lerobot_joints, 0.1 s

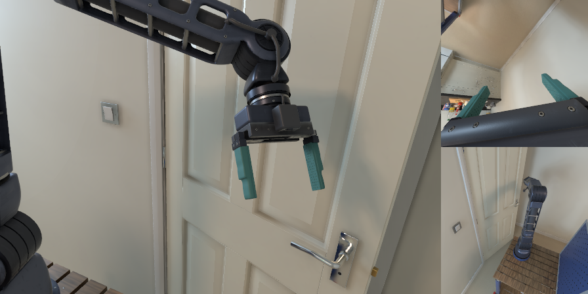R joints 67 -1 0 109 -37 65 -99, 249 -651 1296, -42 -38 -82, 71 -70 -4, 110. Camera -141 -698 1493, 87 35 -35, 39 -92 5
{"j1.pos": 67.5, "j2.pos": -0.7, "j3.pos": 0.2, "j4.pos": 108.6, "j5.pos": -36.5, "j6.pos": 64.5, "j7.pos": -99.3, "grip.pos": 100}

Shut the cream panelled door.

{"j1.pos": 67.5, "j2.pos": -0.7, "j3.pos": 0.2, "j4.pos": 108.6, "j5.pos": -36.5, "j6.pos": 64.5, "j7.pos": -99.3, "grip.pos": 100}
